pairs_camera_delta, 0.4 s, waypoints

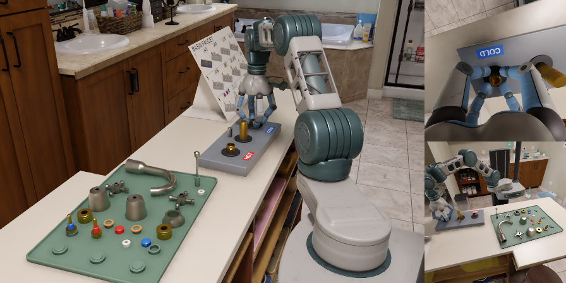R 140 -72 1384, 0 90 43, -99 7 -13, 34, tips 0 -26 157, 26 0 157, 0 26 157, -27 0 157. Base. Camera 589, -1 -90 -43

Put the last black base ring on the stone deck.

position x=+1 y=+7 z=+2 grip=-15 thumb thumb_x=+0 thumb_y=+8 thumb_z=-3 index index_x=-12 index_y=+0 index_z=-5 middle middle_x=+0 middle_y=-11 middle_z=-5 ring ring_x=+11 ring_y=+0 ring_z=-4 | base forward=+0 left=+0 turn_left=+0.0
